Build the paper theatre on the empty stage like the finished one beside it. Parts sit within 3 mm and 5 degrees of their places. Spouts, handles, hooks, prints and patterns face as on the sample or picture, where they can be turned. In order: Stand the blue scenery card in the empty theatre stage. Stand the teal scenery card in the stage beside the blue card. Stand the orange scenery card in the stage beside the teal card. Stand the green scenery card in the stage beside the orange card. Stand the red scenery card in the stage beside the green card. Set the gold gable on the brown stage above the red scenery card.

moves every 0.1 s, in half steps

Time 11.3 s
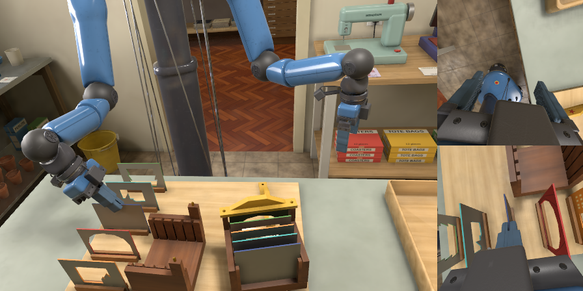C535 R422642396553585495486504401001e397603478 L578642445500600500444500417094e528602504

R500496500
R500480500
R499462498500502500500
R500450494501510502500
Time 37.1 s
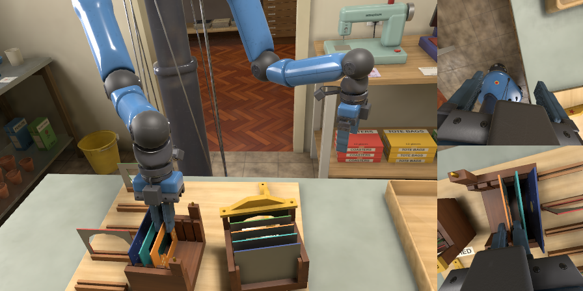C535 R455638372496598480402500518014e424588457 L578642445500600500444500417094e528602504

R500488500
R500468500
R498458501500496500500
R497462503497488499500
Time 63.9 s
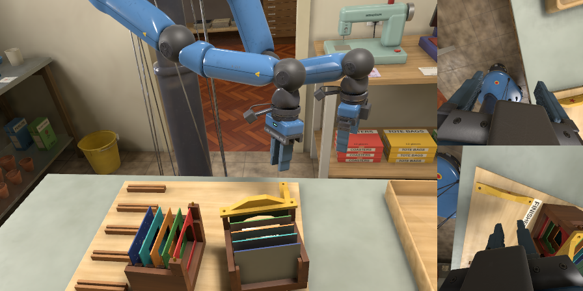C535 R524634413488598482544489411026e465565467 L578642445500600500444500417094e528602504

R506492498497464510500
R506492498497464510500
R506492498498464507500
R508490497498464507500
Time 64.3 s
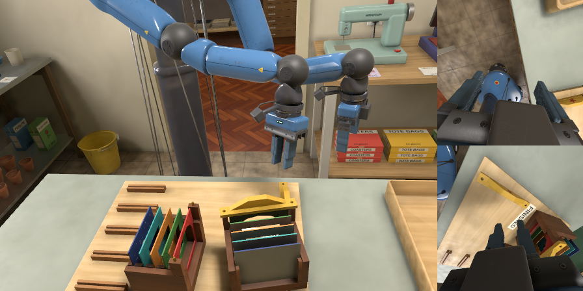C535 R526632412487597478568492427026e466565468 L578642445500600500444500417094e528602504

R506492498497464510500
R508492497497464510500
R506492498496464508500
R506492498496464508500
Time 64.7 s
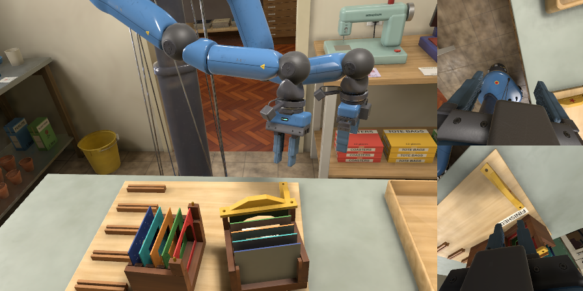C535 R527630412488595472586496449026e466566469 L578642445500600500444500417094e528602504

R506494498498464507500
R506494498498464505500
R504496499496466506500
R502498499495470504500
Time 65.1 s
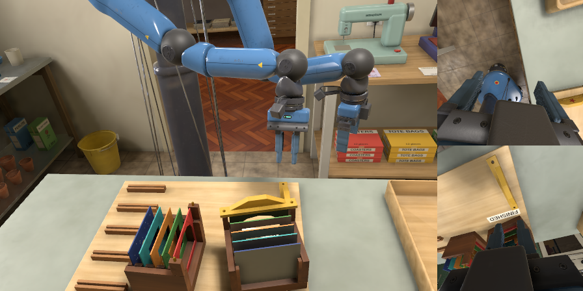C535 R528629411491594467596500474026e465569471 L578642445500600500444500417094e528602504

R504496499496474501500
R502498499496480501500
R502498499496486501500
R500500500498492501500
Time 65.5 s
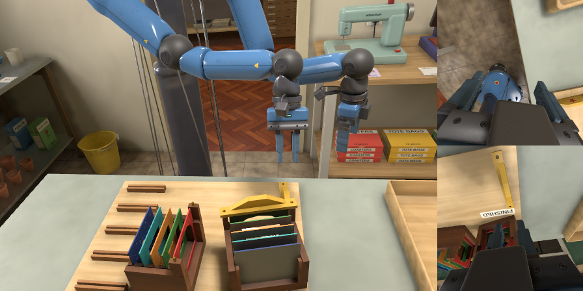C535 R529629411496593463599500490026e462573473 L578642445500600500444500417094e528602504

hold
hold
hold
R501504502 L500504500
R501516502e500518500 L500516500e500516500
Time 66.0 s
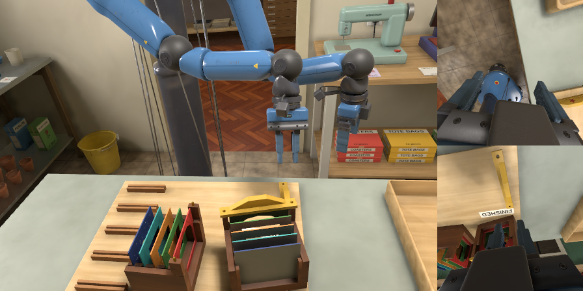C535 R529629411496593463600500491026e462574473 L578642445500600500444500417094e528602504

R500532500e500536500 L500532500e500536500
R500546500e498546501 L500544500e500544500
R499550498e500542500 L500550500e499544503
R500548500e500542500 L500548500e499542503
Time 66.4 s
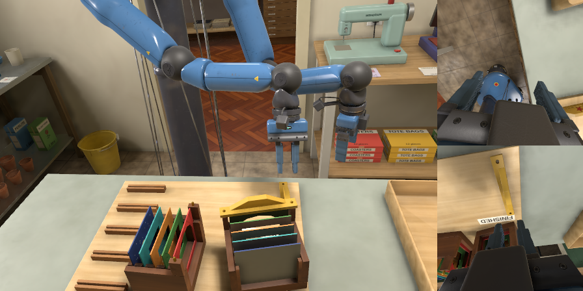C535 R529639411496593463600500491026e462582473 L578652445500600500444500417094e527611504

R500542500e500542500 L500542500e500542500
R501534502e500542500 L500536500e500542500
R498524501e498540501 L498524501e501536497
L500508500
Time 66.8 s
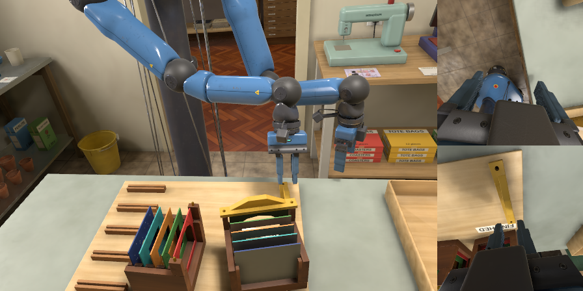C535 R529647411496593463600500491026e462591473 L578660445500600500444500417094e527620504

L500500500
hold
hold
hold
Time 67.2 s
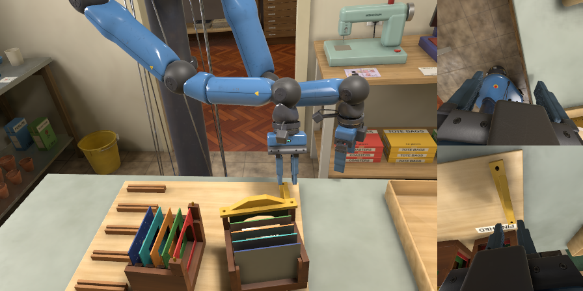C535 R529647411496593463600500491026e462592473 L578660445500600500444500417094e528620504

R503514501
R503526503
R501518502499498498500
R500506500
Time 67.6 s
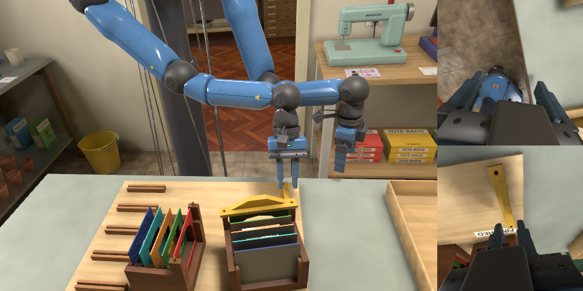C535 R529651411497593463600500491026e462592473 L578660445500600500444500417094e528620504

hold
hold
R500512500
R500526500501500502500
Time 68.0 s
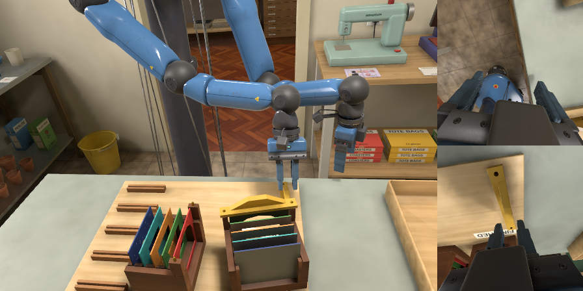C535 R529653411497593463600500491026e462592473 L578660445500600500444500417094e528620504

R500534500
R500534500
R498530501
R498520501
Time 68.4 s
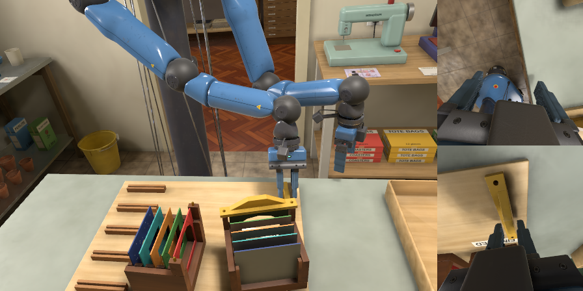C535 R529660411496593463600501491026e463590472 L578660445500600500444500417094e528620504

R500510500
R500502500
hold
hold
R500500500500500500474
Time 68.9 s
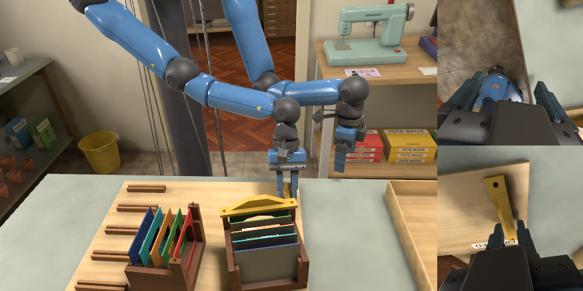C535 R529660411496593463600500491026e464589472 L578660445500600500444500417094e528620504

hold
hold
hold
hold
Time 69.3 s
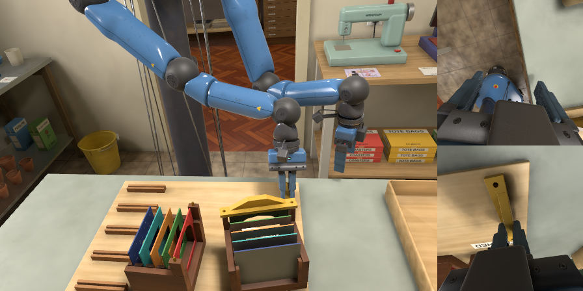C535 R529660411496593463600500491013e464589472 L578660445500600500444500417094e528620504

hold
hold
hold
R498490501
R498472501
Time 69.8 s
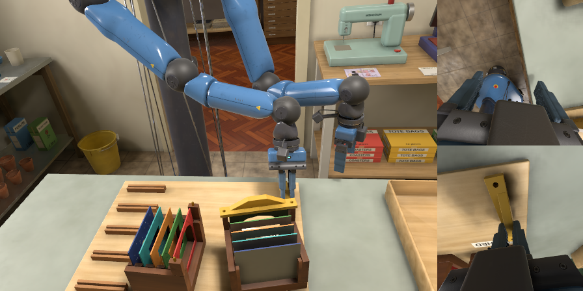C535 R529659411496593463600500491013e463590472 L578660445500600500444500417094e528620504

R491452499498502501500
R480436497
R466426493496502501500
R454420489494502502500
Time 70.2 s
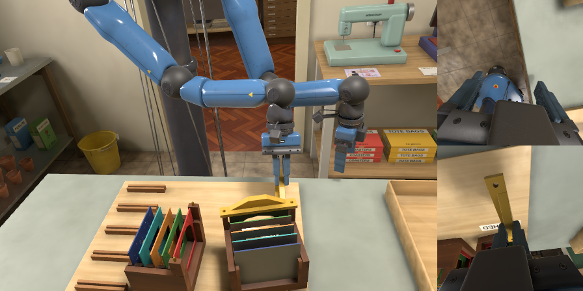C535 R524644410496592461600500490013e459596474 L578660445500600500444500417094e528620504

R444418486494502502500
R439418486492502503500
R438420482492504503500
R435424475494504502500
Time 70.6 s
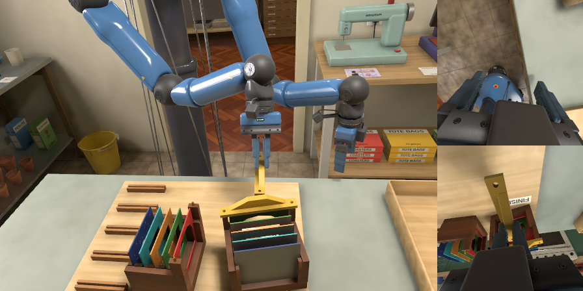C535 R511626407494590456599500488013e452602475 L578660445500600500444500417094e528620504

R432434465496504501500
R430446455496504501500
R430458443
R429470434502502499500
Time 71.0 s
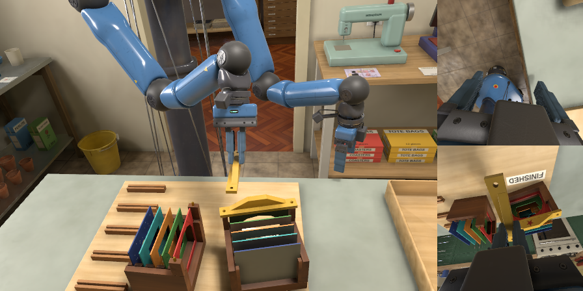C535 R495616396493589455599501486013e447602470 L578660445500600500444500417094e528620504

R432484429504504499500
R435496428506504500500
R437504425506502500500
R438508425506502498500
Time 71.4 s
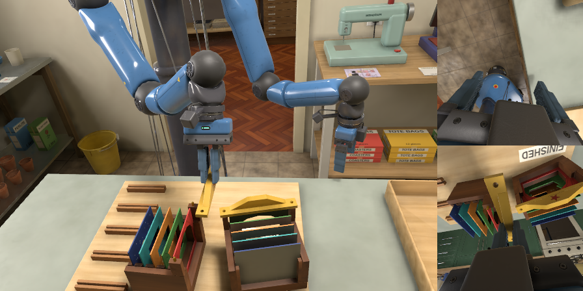C535 R481615379493591459599500484013e442600460 L578660445500600500444500417094e528620504

R442512428506502498500
R446514434504502501500
R455516446503502501500
R469520460502502499500
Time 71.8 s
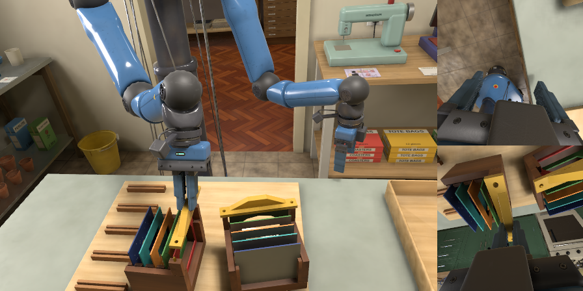C535 R470619366493593463598501483013e436596451 L578660445500600500444500417094e528620504

R484516478
R493508492
hold
hold
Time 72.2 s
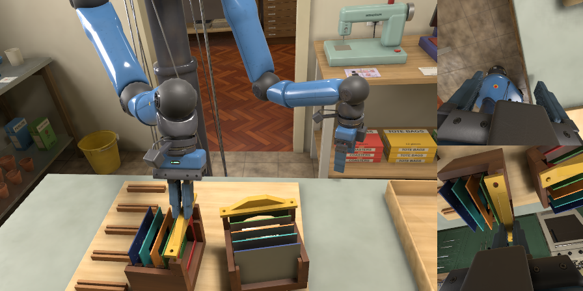C535 R468621364493593463598501482013e435595450 L578660445500600500444500417094e528620504

hold
hold
R501508502
R501518504
R501520502
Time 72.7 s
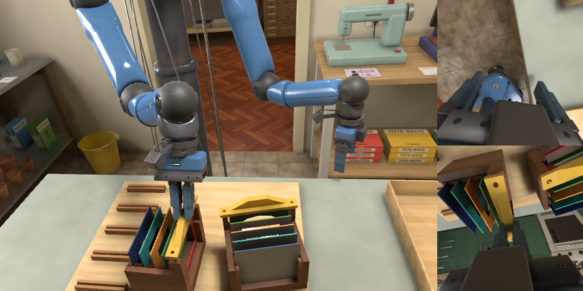C535 R468623364493593463598501482013e435596451 L578660445500600500444500417094e528620504

R500514500
R500514500
R501516502
R501520502
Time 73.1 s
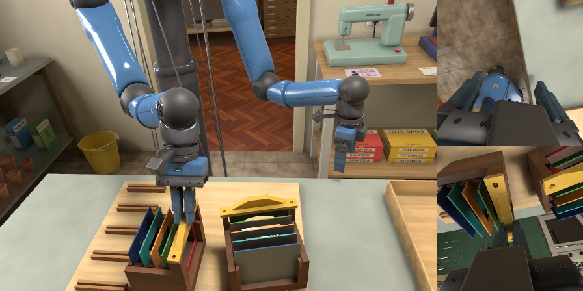C535 R468626364493592463598501482013e434597451 L578660445500600500444500417094e528620504

R501520502
R501516502
hold
R501510502504500501500
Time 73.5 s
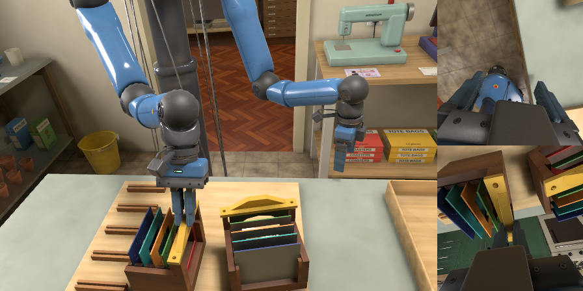C535 R468626364493592462598500482013e434597452 L577660445500600500444500417094e527620504

R501506502
R501504502
hold
hold
R500500500500500500500
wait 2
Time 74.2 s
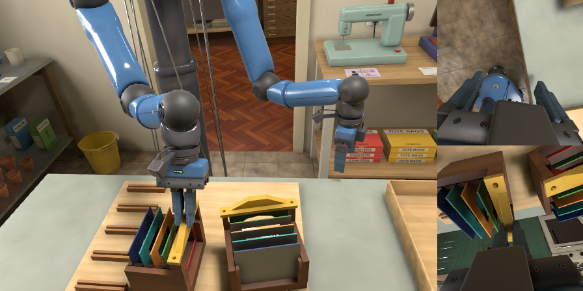C535 R468627364492593463598501482013e434597451 L578660445500600500444500417094e528620504

hold
R500500500500500500532
hold
hold
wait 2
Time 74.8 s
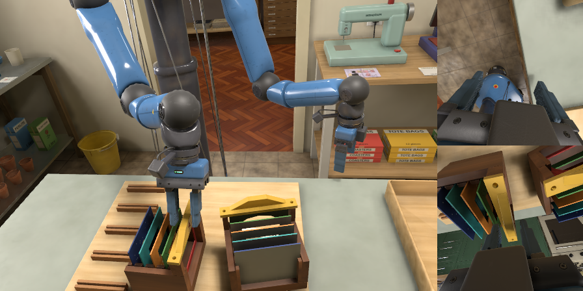C535 R469627364492593463598501482042e434597451 L578660445500600500444500417094e528620504

hold
R501492502
R499474503502500499500
R501452502
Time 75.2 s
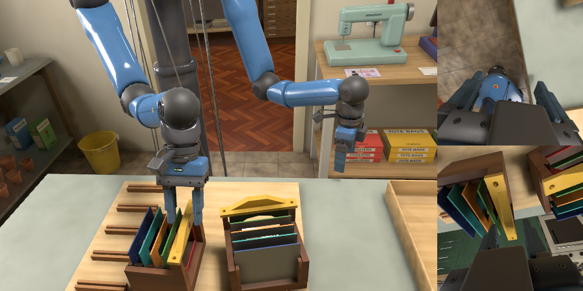C535 R468624364492593463598501482045e435596451 L578660445500600500444500417094e528620504

R503432501502500499500
R503422503504500499500
R501418502
R498424501
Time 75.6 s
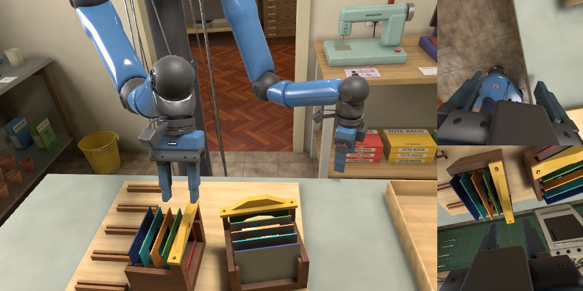C535 R469608365493593465598500482045e437590446 L578660445500600500444500417094e528620504

R497438499498500501500
R497458499
R497480499
hold
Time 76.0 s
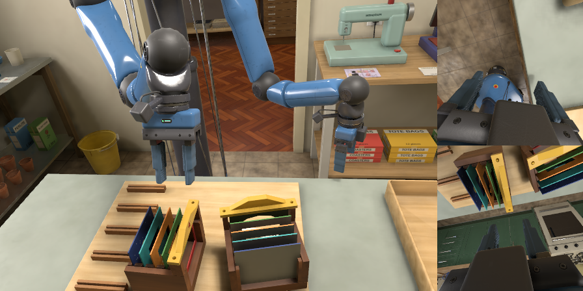C535 R468598364493593464598500482045e438586444 L578660445500600500444500417094e528620504

hold
hold
hold
hold
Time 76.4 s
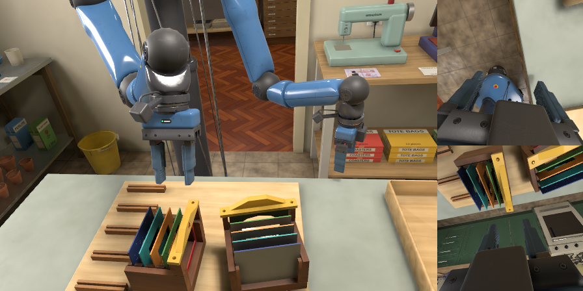C535 R468598364493593464598500482045e438586444 L578660445500600500444500417094e528620504

hold
hold
hold
hold
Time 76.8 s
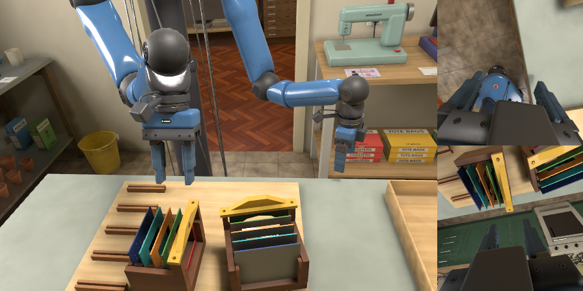C535 R468599364493593464598500482045e438586444 L578660445500600500444500417094e528620504

done
